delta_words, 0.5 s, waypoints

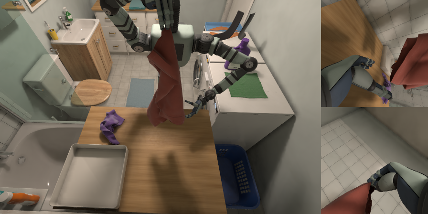R 26 219 451, 26 63 -73, 23 -78 -58, 0, tips 6 39 102, 17 38 104, 2 48 108, -11 38 103. L 160 787 550, -97 -21 -12, 4 -64 77, 81, tips 13 10 103, 18 -89 104, 3 -89 105, -11 -90 102. Base. Camera 1821, 0 81 58, 100 0 0

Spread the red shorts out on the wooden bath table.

R up 1t512536474i498479486m503480489r500500500 L right 0 B500500500
